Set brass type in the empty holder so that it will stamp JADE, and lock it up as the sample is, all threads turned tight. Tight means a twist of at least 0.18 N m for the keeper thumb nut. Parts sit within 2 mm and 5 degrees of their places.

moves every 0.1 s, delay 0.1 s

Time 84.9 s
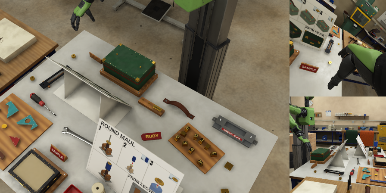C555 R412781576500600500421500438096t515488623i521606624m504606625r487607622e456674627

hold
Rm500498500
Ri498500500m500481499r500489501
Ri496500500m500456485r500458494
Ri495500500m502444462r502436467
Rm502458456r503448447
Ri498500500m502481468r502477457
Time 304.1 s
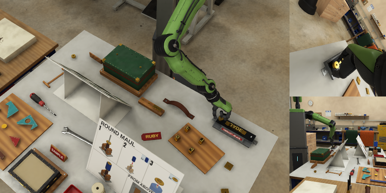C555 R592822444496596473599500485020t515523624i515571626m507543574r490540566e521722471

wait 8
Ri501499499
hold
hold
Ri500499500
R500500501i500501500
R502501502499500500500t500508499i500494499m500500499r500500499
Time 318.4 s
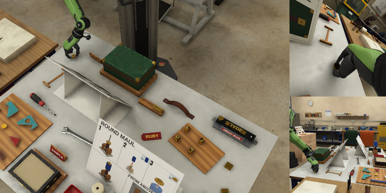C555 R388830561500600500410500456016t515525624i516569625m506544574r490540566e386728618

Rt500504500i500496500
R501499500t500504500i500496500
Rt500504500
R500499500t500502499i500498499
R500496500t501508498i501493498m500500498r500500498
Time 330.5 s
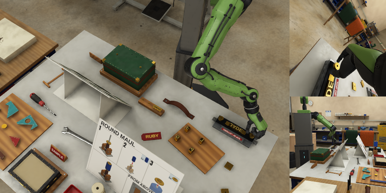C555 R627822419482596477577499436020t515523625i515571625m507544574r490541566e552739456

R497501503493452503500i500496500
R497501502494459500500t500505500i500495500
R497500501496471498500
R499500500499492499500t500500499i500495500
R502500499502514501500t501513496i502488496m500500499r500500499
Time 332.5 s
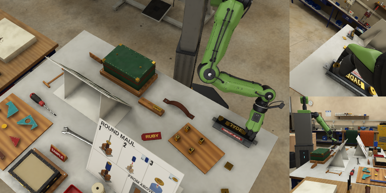C555 R626822419506599492440497420008t518532624i515564625m507545563r490543556e569758465

R498499504490546492500t499521492
R498499504490541494500
R499500504491534496500t499522492
R499499503494520498500t500523491
R499499503498507500500
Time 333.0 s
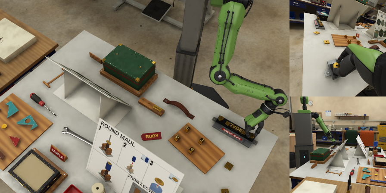C555 R626822419504594467401500489009t516530624i516563625m507545563r490543555e585764468

hold
hold
R498499502501495501500t500512497i501489497
R497499502503488501500t500501500i500501500
R497499500507473503500t500499500i500502500
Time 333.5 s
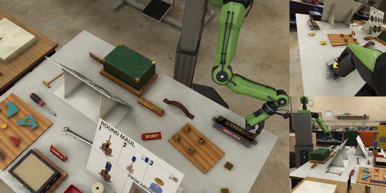C555 R626822419504594467401500490009t516530624i516563625m507545563r490543555e585764468

R498499499511459506500t499498499i500503500
R499499498511451508500t499497499i500503500
R500500497510449510500t499495500i500505500m500499503r500499503
R502500497508450512500t499495500i500505500m500499506r500498506
R503500498507451514500t499497500i500503500r500497507
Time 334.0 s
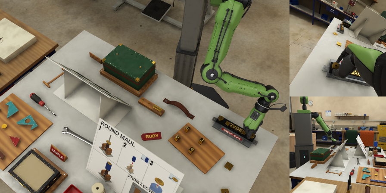C555 R625822419506599491438497422017t516524624i516569625m507544564r490542557e568757465

R503500500505451514500t499499500m499500506r500498506
R503500501502451513500m499500506r500500505
R502500501500451513500
R502500502499451512500
R502501503497451511500r500500501
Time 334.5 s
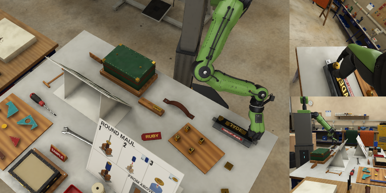C555 R626822419485599493525497403020t515522624i516571625m506544573r490540566e557748460

R501501504496452509500i499500500m500500501
R500501503495452508500
R499501503494451506500t500503500i500497500
R498501503494451505500t500504500i500491500
R497501503493453503500t500504500
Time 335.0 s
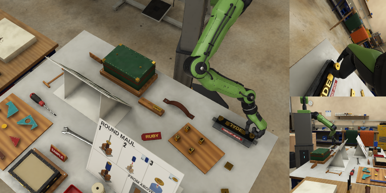C555 R627822420487594469592500460018t515524624i515570625m506544574r490540566e550733452

R496501501494459500500t500504500i500496500
R497500501496470498500t500503500i500501500
R499500500499492499500t500503500
R501499500502514501500t500504500
R503499499506532501500t501511497i502486496m500500499r500500499
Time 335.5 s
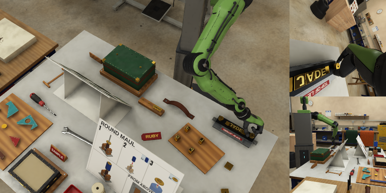C555 R626822420505591459600499509012t515528624i515566625m506544574r490540566e549727449

R503499498507543499500t502524491i504473490m500500497r500500497
R503499498507547497500t504535484i506464483
R502499498506547495500m500500497r500500497
R500498497506547494500i507465483m500500497r500500497
R498499496505547493500t502529488i505469486m500500497
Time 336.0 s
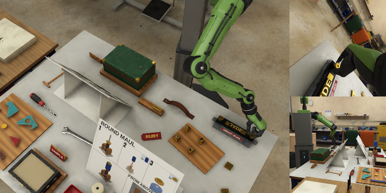C555 R627822420484596476580499440006t516532623i516563625m506544571r490540563e551738455

R497499496504547492500t501525489i504470486m500500497r500500497
R495499497503547491500t501524490i504472488m500500497r500500497
R494499497501547489500t501521492i503474490m500500497
R493499498500547488500t502519493i502476491m500500497r500501497
R493499500498547488500t502518493i500478491m500500497
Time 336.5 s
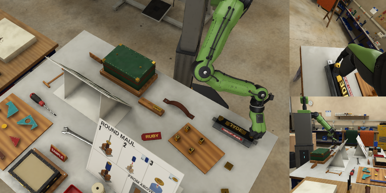C555 R627822419491599496505497400005t516533623i520563625m506544566r490540559e561752462

R494500500496546488500t503517494i496480491
R493500502494547488500t503513496i496483493m500501498r500501499
R493500504493547489500t503510497i497486495
R493500505491547491500t501509497i498487495r500502499
R495500507490546493500i500488496
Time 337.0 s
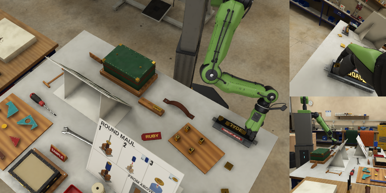C555 R627822418509599488427498432007t519532624i517563625m506545563r490542556e572759466

R497500507490541495500t496513496i501486495
R499500507491534497500t495519493i503482493
R499499506495520499500t496522492i504479492
R499499506498507500500t496523492i504478492
Rt496524491i504477491
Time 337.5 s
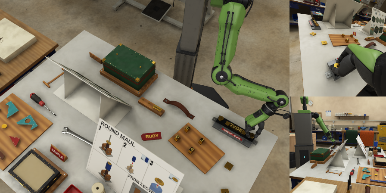C555 R626822418503594467400500491008t521531624i516562625m506545563r490544555e586764468

R498499505500500500500t495524491
Rt495521492i501480491
Rt496515495i497485494
R498499504t500505499i498494498
Rt502499500i501500500
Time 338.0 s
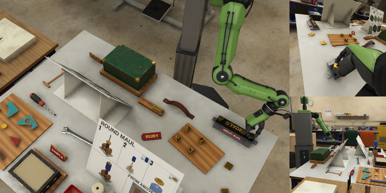C555 R626822418503594466400501492007t519531624i519562625m506545563r490544555e586764468

Rt502498500i502501500
Rt500497500i501503500
Rt499497500i501503500
Rt496495500i499506500m500499505r500498504
Rt494495500i496506500m500499506r500497506
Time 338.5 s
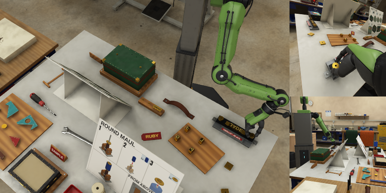C555 R626822420503594467400500492014t521526624i521566626m506545563r490544555e586764469

Rt495497500i496504500m500500506r500498507
Rt497499500i496501500m500500506r500499506
R500500500500498500500m500500505r500499505
R500500500503492501500i498500500m500499504
R500500499506483502500m500500502
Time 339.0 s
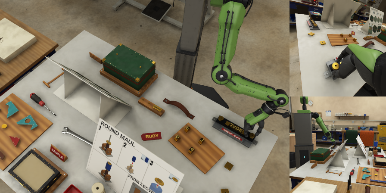C555 R626822420503594467400500491021t515522624i516571626m506544572r490540564e585764469

R500499498509469504500
R499499498511457506500m500500501
R500499498510451508500
R501500498509450510500
R502500498507451512500
